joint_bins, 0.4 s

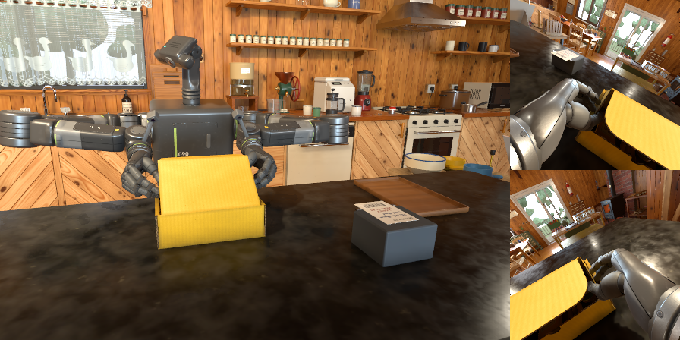R joints 112 54 -103 137 23 -78 160, 526 -141 92, 64 57 -51, 70 -71 8, 11, tips 17 37 124, 24 68 127, 7 59 124, -10 42 58, -22 41 53. L joints 103 43 -93 133 23 -84 156, 533 72 92, 60 -61 -51, -74 -66 -8, 11, tips 17 -35 124, 24 -66 126, 7 -57 124, -10 -43 56, -22 -42 52. Torso joints 177. Base. Camera 1322 -163 353, -92 29 -27, 30 95 1

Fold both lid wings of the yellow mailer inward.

145 161 131 129 172 173 77 121 126 99 133 129 145 130 128 148 131 128 129 132 128 127 131 140 158 136 134 170 166 89 120 126 155 132 129 109 130 128 107 131 128 130 133 128 130 132 128 128 128 128
